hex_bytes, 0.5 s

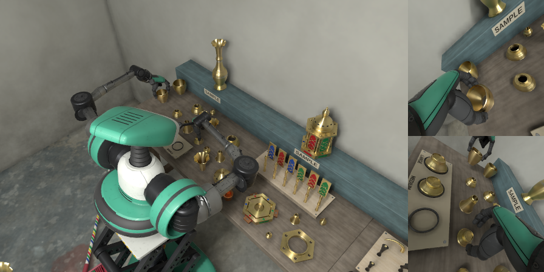R -105 1157 1104, 1 100 0, -20 0 98, 48, tips 15 15 124, 23 78 125, 6 78 125, -10 40 66, -21 39 59. L -310 1120 1399, 0 100 0, -75 0 -66, 61, tips 15 -7 124, 24 -84 125, 6 -84 125, -10 -42 56, -22 -41 51. Base. Camera 1208, -5 73 69, 100 7 0

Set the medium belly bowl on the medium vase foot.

80E80580780080080080C80080080080080080080080080080080080080080080082E82378A7FF80181D834800800800800800800800800800800800800800800800800800800
